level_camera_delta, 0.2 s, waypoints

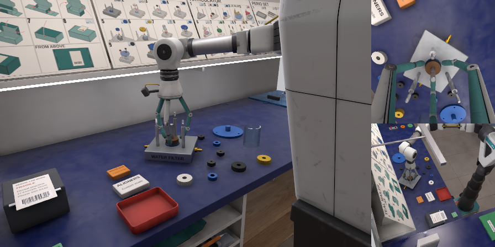R -53 347 803, 1 100 0, 19 0 98, 54, tips 0 -33 199, 29 17 199, -29 17 199. Base. Camera 408, -1 35 94, 100 2 0

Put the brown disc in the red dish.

R500504500500500500500i500500500m500500500 B500500500
